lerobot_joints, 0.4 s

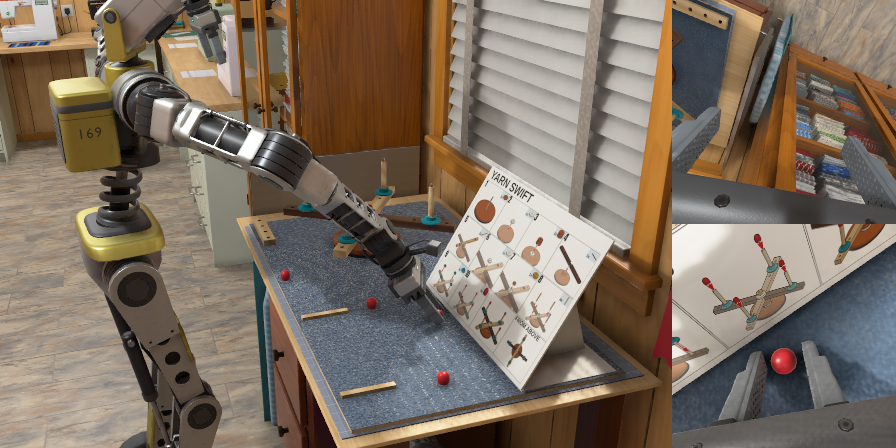R joints 77 63 -121 78 -140 33 90, 505 -502 24, 49 -30 -82, -52 -85 0, 34. L joints 144 80 -102 121 -70 109 -136, 324 340 437, 26 0 -97, 0 100 0, 110. Torso joints 472. Base. Camera -227 -1614 778, 38 84 -39, 90 -43 -2
{"right_j1.pos": 77.0, "right_j2.pos": 62.7, "right_j3.pos": -121.5, "right_j4.pos": 78.4, "right_j5.pos": -139.8, "right_j6.pos": 32.6, "right_j7.pos": 89.9, "right_grip.pos": 31, "left_j1.pos": 144.2, "left_j2.pos": 80.3, "left_j3.pos": -102.5, "left_j4.pos": 121.2, "left_j5.pos": -70.2, "left_j6.pos": 108.8, "left_j7.pos": -136.4, "left_grip.pos": 100, "t1.pos": 471.7, "forward.pos": 0.0, "left.pos": 0.0, "turn_left.pos": 0.0}

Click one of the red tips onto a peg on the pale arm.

{"right_j1.pos": 77.3, "right_j2.pos": 62.5, "right_j3.pos": -121.7, "right_j4.pos": 78.1, "right_j5.pos": -138.5, "right_j6.pos": 32.6, "right_j7.pos": 88.9, "right_grip.pos": 0, "left_j1.pos": 144.2, "left_j2.pos": 80.3, "left_j3.pos": -102.5, "left_j4.pos": 121.2, "left_j5.pos": -70.2, "left_j6.pos": 108.8, "left_j7.pos": -136.4, "left_grip.pos": 100, "t1.pos": 471.7, "forward.pos": -0.1, "left.pos": 0.0, "turn_left.pos": 0.0}
